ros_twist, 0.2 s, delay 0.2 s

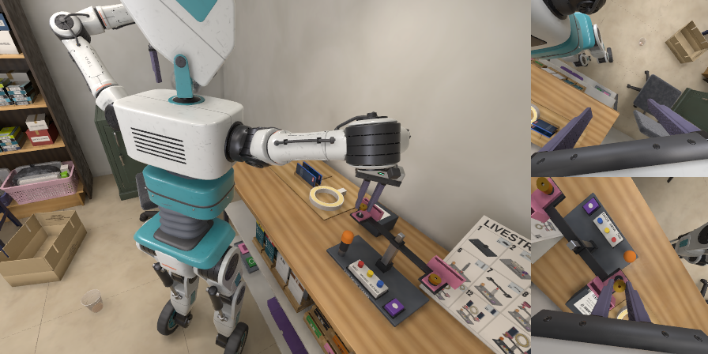R 215 -567 209, 3 4 -100, -9 100 4, 27. L 339 281 472, 0 0 -100, 0 100 0, 128. Base. Camera -492 -453 720, 78 27 -56, 37 -93 6

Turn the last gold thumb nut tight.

right_twist: {linear: {x: 0.002, y: -0.001, z: -0.023}, angular: {x: 0.01, y: -0.01, z: 0.00}}
right_gripper: {position: 0.018}
left_twist: {linear: {x: 0.000, y: 0.000, z: 0.000}, angular: {x: 0.00, y: 0.00, z: 0.00}}
left_gripper: {position: 0.128}
cmd_vel: {linear: {x: 0.000, y: 0.000}, angular: {z: 0.00}}
